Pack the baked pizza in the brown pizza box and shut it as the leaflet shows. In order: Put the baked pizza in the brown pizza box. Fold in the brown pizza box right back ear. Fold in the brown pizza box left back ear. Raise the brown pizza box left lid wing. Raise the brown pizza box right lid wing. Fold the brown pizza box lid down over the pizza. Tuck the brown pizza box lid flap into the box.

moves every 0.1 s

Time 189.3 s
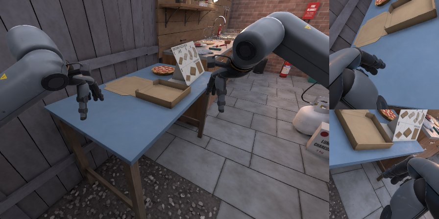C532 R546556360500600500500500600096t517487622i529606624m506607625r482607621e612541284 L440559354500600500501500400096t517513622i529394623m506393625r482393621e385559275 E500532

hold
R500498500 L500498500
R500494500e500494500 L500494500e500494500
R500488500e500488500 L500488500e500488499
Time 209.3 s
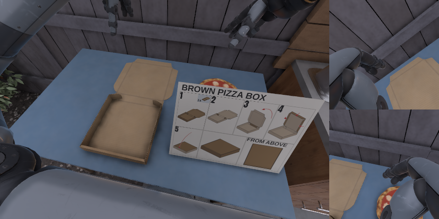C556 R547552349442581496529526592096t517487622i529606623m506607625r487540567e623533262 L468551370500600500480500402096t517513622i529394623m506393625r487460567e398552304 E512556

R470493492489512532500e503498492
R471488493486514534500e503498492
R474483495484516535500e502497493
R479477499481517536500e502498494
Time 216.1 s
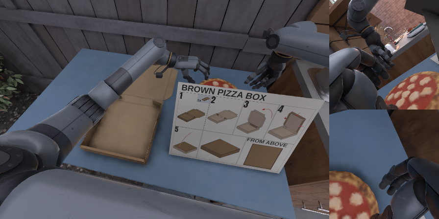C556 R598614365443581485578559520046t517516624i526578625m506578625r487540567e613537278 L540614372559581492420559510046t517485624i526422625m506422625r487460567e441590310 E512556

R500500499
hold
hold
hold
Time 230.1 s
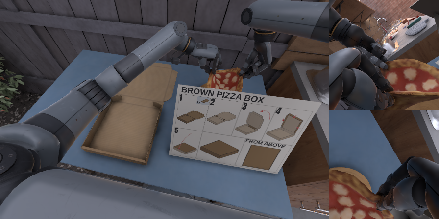C556 R584601367451584478587547488000t515542625i524556626m506556625r486543556e595527292 L553601371547588494413547511000t516467624i524452624m506452625r486457557e448582317 E512556

R500480500e500481500 L500479500e501481501
R500476500e500478499 L500475500e500478501
R500473499e500477499 L500474499e500477501
R500474499e501477499 L499475499e500478501
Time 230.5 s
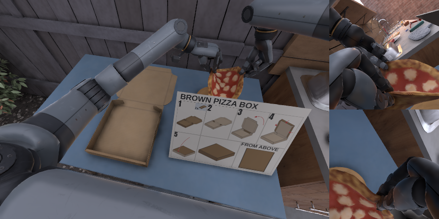C556 R584599367451584478587547488000t515542625i524556626m506556625r486543556e595527292 L553599371547588494413547511000t516467624i524452624m506452625r486457557e448582317 E512556

R500478500e500479500 L499478500e500479500
R500480500e500480500 L500480500e500479500
R500480500e500479500 L500479500e500479500
R500479499e500478500 L500478500e500479500
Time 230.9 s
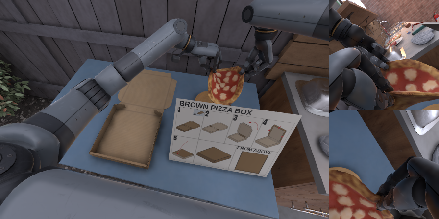C556 R584600367451584478587547488000t515542625i524556626m506556625r486543556e595527291 L553599371547588494413547511000t516467624i524452624m506452625r486457557e448582317 E512556

R500478499e500479500 L500478499e500479500
R500477500e500479500 L500478499e500479500
R500479500e500480500 L500480499e500479500
R499480500e500479500 L500480500e500479500
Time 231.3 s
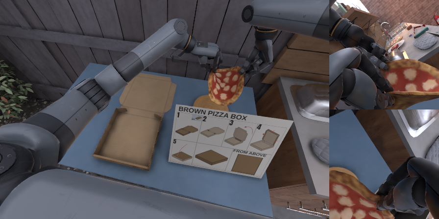C556 R584600367451584478587547488000t515542625i524556626m506556625r486543556e595527292 L553599371547588494413547511000t516467624i524452624m506452625r486457557e448582318 E512556

R500480499e500479500 L499479500e500479500
R500477500e500478500 L499477500e500478500
R500476500e500478500 L500477499e500478500
R500478499e500478500 L500478499e501478500
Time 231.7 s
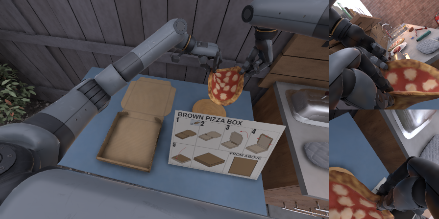C556 R584599367451584478587547489000t515542625i524556626m506556625r486543556e595527292 L553599371547588494413547511000t516467624i524452624m506452625r486457557e448582317 E512556

R500479499e500478500 L500478499e500478500
R500478500e500478500 L500478500e500478501
R500478500e500479500 L500479500e500479501
R500481500e500480500 L499482500e500480500
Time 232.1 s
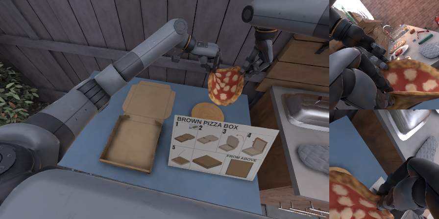C556 R584600367451584478587547488000t515542625i524556626m506556625r486543556e595527292 L553599371547588494413547511000t516467624i524452624m506452625r486457557e448581318 E512556

R499486499e500482501 L499486500e501482499
R499491499e500488501 L500491499e501488500
hold
hold
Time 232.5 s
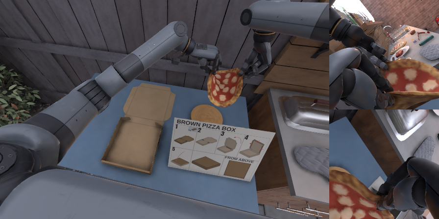C556 R584601367451584478587547488000t515542625i524556626m506556625r486543556e595526292 L553601371547588494413547511000t516467624i524452624m506452625r486457557e448581317 E512556

hold
hold
hold
hold
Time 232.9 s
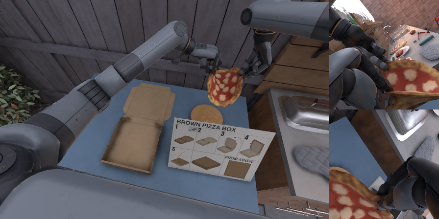C556 R584601367451584478587547488000t515542625i524556626m506556625r486543556e595526292 L553601371547588494413547511000t516467624i524452624m506452625r486457557e448581317 E512556

B500500498
B500500493
L500499500 B500500485
B500500475
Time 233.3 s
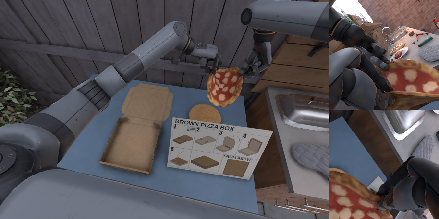C556 R584601367452585478587547488000t515542625i524556626m506556625r486543556e595526292 L553601371547588494413547511000t516467624i524452624m506452625r486457557e447581316 E512556

R503499499 L502499499 B500500467
B500500460
B500500454
L501499499 B500500449
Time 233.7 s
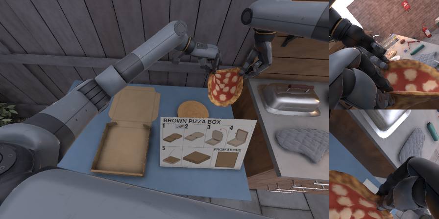C556 R584601367451584478587547488000t515542625i524556626m506556625r486543556e594526293 L553601371547588494413547511000t516467624i524452624m506452625r486457557e446581316 E512556

R500500499 B500500443
L500499499 B500500437
R501499499 B500500432
B500500427
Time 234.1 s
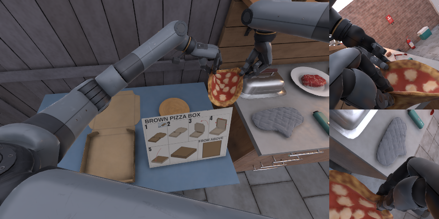C556 R584601367451584477587547488000t515542625i524556626m506556625r486543556e594526294 L553601370547588494413547511000t516467624i524452624m506452625r486457557e445581316 E512556

R501499498 B500500423
L501499498 B500500421
B500500419
L500499499 B500500418
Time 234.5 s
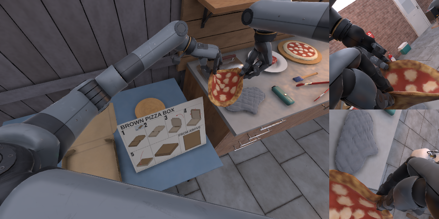C556 R584601367451584478587547488000t515542625i524556626m506556625r486543556e593526294 L553601370547588494413547511000t516467624i524452624m506452625r486457557e445581315 E512556

R500499499 B500500417
B500500417
B500500418
B500500421
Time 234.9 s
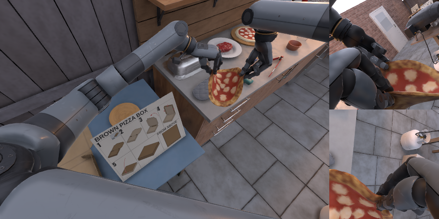C556 R585601367451584478587547488000t515542625i524556626m506556625r486543556e593526294 L554601370547588494413547511000t516467624i524452624m506452625r486457557e445581315 E512556

B500500424
B500500427
B500500431
B500500436
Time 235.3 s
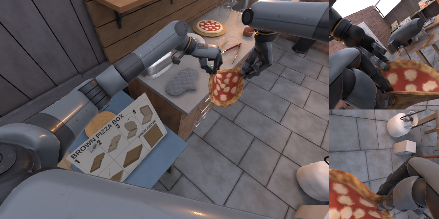C556 R585601367451584478587547488000t515542625i524556626m506556625r486543556e594526294 L554601370547588494413547511000t516467624i524452624m506452625r486457557e446581316 E512556

R499499500 B500500441
L498499500 B500500447
R498499500 B500500454
B500500462
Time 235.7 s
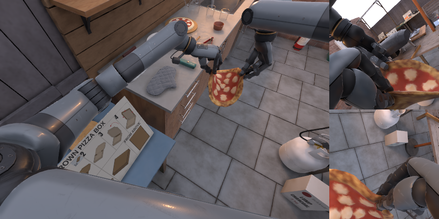C556 R584601367451584478587547488000t515542625i524556626m506556625r486543556e594526293 L553601371547588494412547511000t516467624i524452624m506452625r486457557e446581317 E512556

B500500469
R498499500 L498500500 B500500476
L498500500 B500500483
R498499501 B500500491
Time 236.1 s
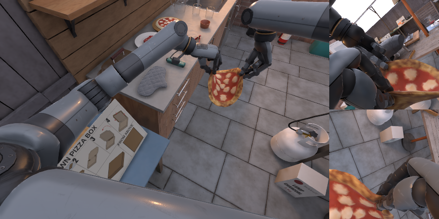C556 R584601367451584478587547488000t515542625i524556626m506556625r486543556e595526292 L553601371547588494413547511000t516467624i524452624m506452625r486457557e447581317 E512556

L498499500 B497500498
B490500501
B479500501
B468500500
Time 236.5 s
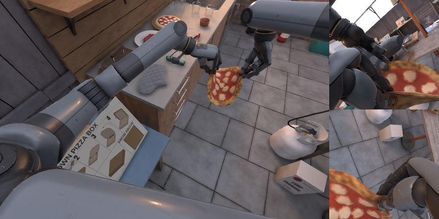C556 R584602367451584477587547488000t515542625i524556626m506556625r486543556e595526290 L553602370547588493413547511000t516467624i524452624m506452625r486457557e447581315 E512556

R499496492 B459500500
B451500500
B443500500
B438500500
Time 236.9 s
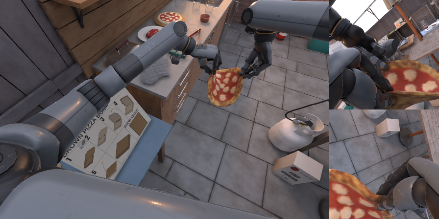C556 R584601367451584478587547488000t515542625i524556626m506556625r486543556e596526294 L553601370547588494413547511000t516467624i524452624m506452625r486457557e448581320 E512556

B435500500
B435500500
B436500499
B439500499
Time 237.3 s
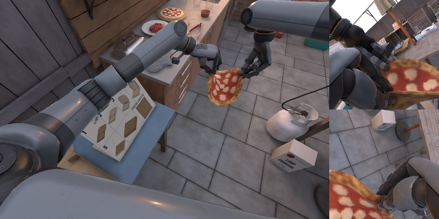C556 R584601367451584478587547488000t515542625i524556626m506556625r486543556e596526295 L553601371547588494413547511000t516467624i524452624m506452625r486457557e448581320 E512556

B443500500
R500499499 B450500500
B458500500
B467500500
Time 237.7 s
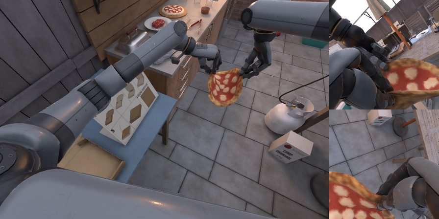C556 R584600368451585478587547489000t515542625i524556626m506556625r486543556e596527295 L553600371547588495413547512000t516467624i524452624m506452625r486457557e448581321 E512556

B478500500
B489500500
B497500503
B501500510
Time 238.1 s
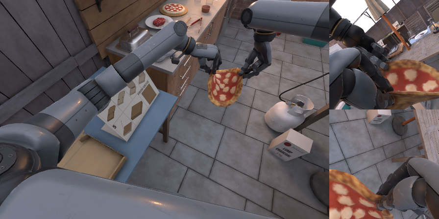C556 R584601367451584478587547489000t515542625i524556626m506556625r486543556e595526292 L553601371547588494413547511000t516467624i524452624m506452625r486457557e448581318 E512556

B501500520
R498499500 L498499500 B500500531
R496498499 L496498499500500500500 B500500540
B500500548
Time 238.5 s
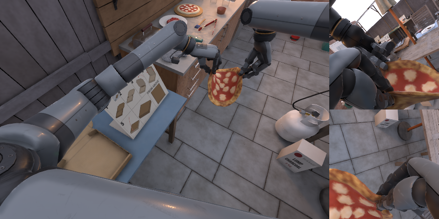C556 R584601367451584478587547488000t515542625i524556626m506556625r486543556e596527290 L553601371546588494412547511000t516467624i524452624m506452625r486457557e449581318 E512556

B500500555
R499500501 B500500561
L499500500 B500500567
B500500572
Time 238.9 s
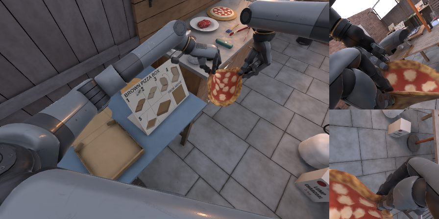C556 R583601367451584478587547488000t515542625i524556626m506556625r486543556e596527289 L552601371546588494412547511000t516467624i524452624m506452625r486457557e450581318 E512556

R498499499 L498499499 B500500576
B500500579
B500500580
B500500580
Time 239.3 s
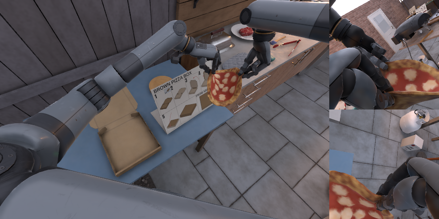C556 R583601367451584477587547488000t515542625i524556626m506556625r486543556e597527289 L552601371547588494412547511000t516467624i524452624m506452625r486457557e450581319 E512556

B500500579
B500500577
B500500573
B500500568
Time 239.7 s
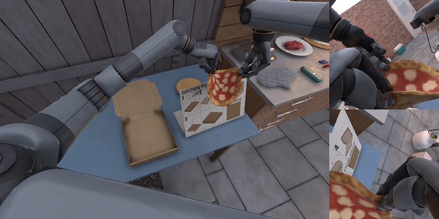C556 R583601367451584477587547488000t515543625i524556626m506556625r486543556e597527289 L552601371547588494412547511000t516467624i524452624m506452625r486457557e450581318 E512556

B500500561
B500500554
R502499498 B500500547
L502499499 B500500539
